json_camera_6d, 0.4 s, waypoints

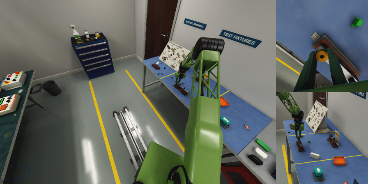R 496 -122 1194, 0 65 76, 100 2 -1, 25. Base. Camera 892, 0 -65 -76
{"arm": {"position": [0.496, -0.122, 1.194], "rotation": [0.017, -0.760, 0.650, 1.000, 0.016, -0.007], "gripper": 0.025}, "base": [0.000, 0.000, 0.000]}

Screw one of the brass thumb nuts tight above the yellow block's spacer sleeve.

{"arm": {"position": [0.496, -0.122, 1.194], "rotation": [-0.093, -0.757, 0.647, 0.996, -0.067, 0.064], "gripper": 0.035}, "base": [0.000, 0.000, 0.000]}
